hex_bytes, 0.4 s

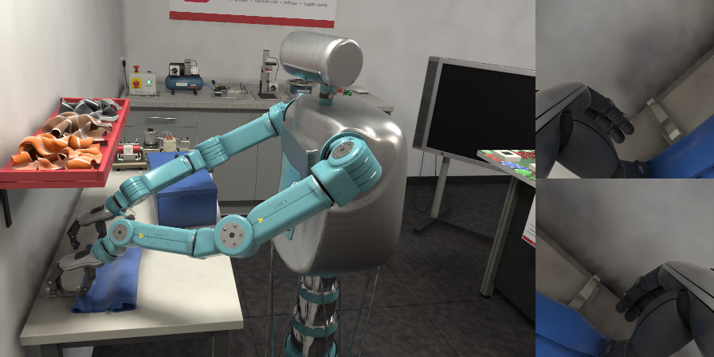R -491 728 1198, -22 98 -5, -96 -22 -18, 37, tips 15 20 124, 21 73 125, 4 72 125. L -448 727 977, -22 97 -4, 96 22 18, 36, tips 15 -21 124, 21 -72 125, 4 -72 125. Base. Camera 768, 2 37 93, 100 -6 0

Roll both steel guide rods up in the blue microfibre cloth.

7FC8177498A97F07FCA067FF80C7FC8008008008008008008007E374F75C7F2800A1E80080080080080080080280D802800800800
